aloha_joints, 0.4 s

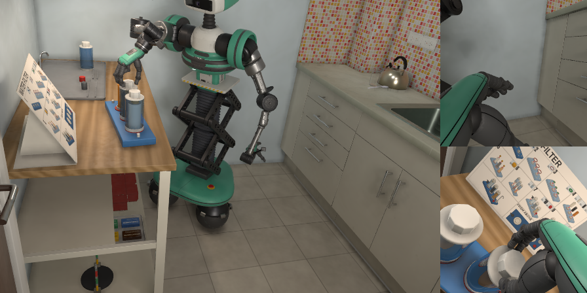R joints 109 4 -85 56 58 -90 75, 668 1 1032, 1 0 -100, 91 -42 1, 46, tips 13 16 124, 24 77 125, 6 78 126, -10 41 58, -22 41 52. L joints -8 33 -40 54 58 -101 -127, -112 351 508, -77 31 -55, 60 63 -48, 96, tips 15 12 123, 21 -106 124, 4 -106 125, -13 -107 122, -28 -104 102. Torso joints 205. Base. Camera 1758 947 1532, -80 -37 -47, -48 87 12
[-0.137, 0.570, -0.693, 0.950, 1.019, -1.771, -2.209, 1.00, 0.015, 0.012, 0.123, 0.021, -0.106, 0.124, 0.004, -0.106, 0.125, -0.013, -0.107, 0.122, -0.028, -0.104, 0.102, 1.908, 0.066, -1.487, 0.982, 1.020, -1.578, 1.300, 0.48, 0.013, 0.016, 0.124, 0.024, 0.077, 0.125, 0.006, 0.078, 0.126, -0.010, 0.041, 0.058, -0.022, 0.041, 0.052, 0.205, 0.000, 0.000, 0.000]

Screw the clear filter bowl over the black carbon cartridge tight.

[-0.137, 0.570, -0.692, 0.952, 1.019, -1.771, -2.208, 1.00, 0.015, 0.012, 0.123, 0.021, -0.106, 0.124, 0.004, -0.106, 0.125, -0.013, -0.107, 0.122, -0.028, -0.104, 0.102, 1.822, 0.302, -1.356, 1.163, 1.258, -1.230, 0.468, 0.52, 0.015, 0.014, 0.124, 0.024, 0.079, 0.125, 0.006, 0.080, 0.125, -0.010, 0.040, 0.063, -0.021, 0.039, 0.058, 0.204, 0.000, 0.000, 0.000]
